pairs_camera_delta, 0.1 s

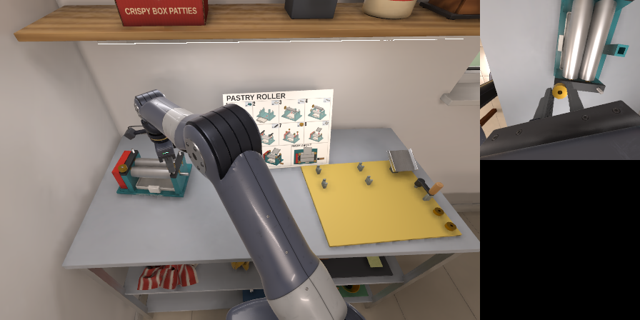R -226 16 763, 0 69 72, -35 -67 65, 27. Base. Head -3 46. Camera 718, 0 -69 -72

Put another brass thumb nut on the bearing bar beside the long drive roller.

position x=+1 y=+0 z=+0 rotation rx=+0.0 ry=+0.0 rz=+0.1 grip=-27 | base forward=+0 left=+0 turn_left=+0.0
